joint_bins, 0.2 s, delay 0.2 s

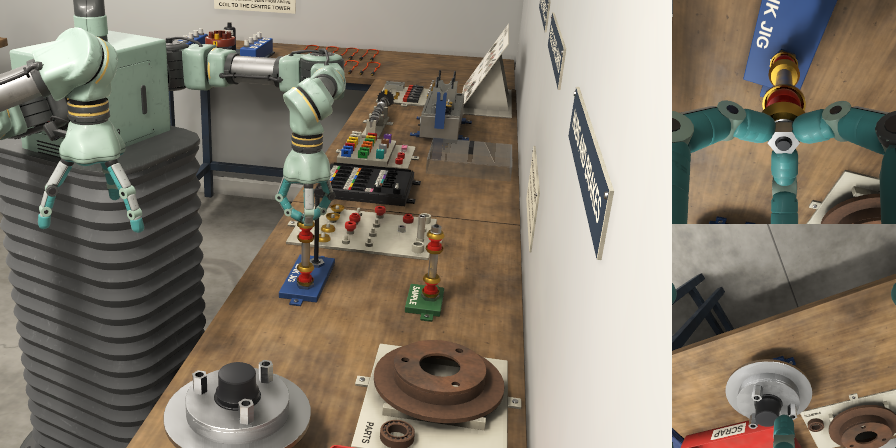R joints 111 69 -85 115 -126 140 119, 383 -369 284, 0 0 -100, 55 84 0, 142, tips 0 -82 147, 71 41 147, -71 41 147. L joints 92 17 -89 88 -125 112 101, 520 35 151, 0 0 -100, 41 91 0, 14, tips 0 15 133, 13 -8 133, -13 -7 133. Torso joints 397. Base. Camera 1246 -1190 776, -43 81 -40, 87 49 3

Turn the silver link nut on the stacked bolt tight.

128 128 128 128 128 128 128 255 128 128 128 128 128 128 128 128 128 134 128 119 127 138 119 61 0 128 126 126 125 130 124 130 130 125 128 128 128 128
